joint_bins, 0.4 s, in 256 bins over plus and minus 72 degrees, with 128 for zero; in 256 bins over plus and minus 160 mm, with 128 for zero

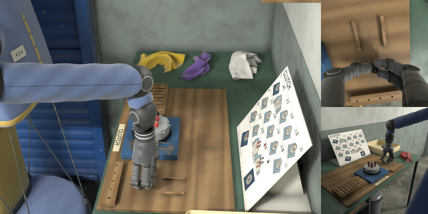R joints 119 47 -127 112 -68 11 -116, 709 -326 828, 1 0 -100, -4 -100 0, 7, tips 0 -18 158, 15 7 159, -15 17 160. Torso joints 555. Base. Camera 1049 -1318 1805, -23 80 -56, 96 26 -3

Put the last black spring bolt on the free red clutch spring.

128 128 128 128 128 127 124 0 128 128 128 128 128 128 128 128 128 128 128 128 128
